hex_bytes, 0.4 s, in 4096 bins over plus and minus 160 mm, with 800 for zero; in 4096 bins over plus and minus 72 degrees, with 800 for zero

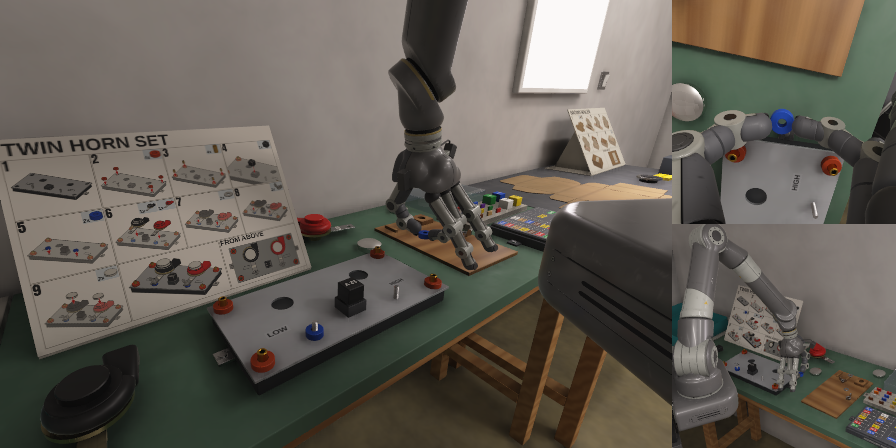R 172 253 607, 15 98 15, 68 1 -74, 18, tips 0 -24 158, 30 111 168, 0 18 160, -30 106 171. Camera 327, 0 36 93, 100 0 0

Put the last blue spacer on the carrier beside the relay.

2FB9BC6F286C7F4629FA08008008008007E9803800800800800800800
